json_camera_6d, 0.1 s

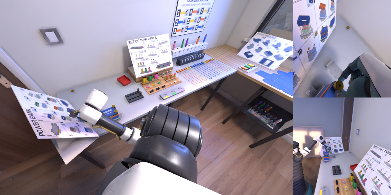R -302 89 643, -3 66 75, -70 -55 46, 7, tips 12 31 124, 16 60 125, 7 45 71, -10 42 63, -22 40 57. Base. Head -69 47. Camera 647, 3 -67 -74
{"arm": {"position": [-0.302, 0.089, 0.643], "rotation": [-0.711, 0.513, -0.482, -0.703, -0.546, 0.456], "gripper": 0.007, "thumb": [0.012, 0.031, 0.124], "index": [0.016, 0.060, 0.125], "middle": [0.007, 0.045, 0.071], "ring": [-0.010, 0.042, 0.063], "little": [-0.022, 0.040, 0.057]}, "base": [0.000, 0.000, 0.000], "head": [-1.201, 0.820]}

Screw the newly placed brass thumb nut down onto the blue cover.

{"arm": {"position": [-0.302, 0.089, 0.643], "rotation": [-0.712, 0.512, -0.481, -0.702, -0.548, 0.455], "gripper": 0.010, "thumb": [0.016, 0.027, 0.124], "index": [0.015, 0.065, 0.126], "middle": [0.007, 0.044, 0.070], "ring": [-0.010, 0.042, 0.063], "little": [-0.022, 0.040, 0.057]}, "base": [0.000, 0.000, 0.000], "head": [-1.201, 0.820]}
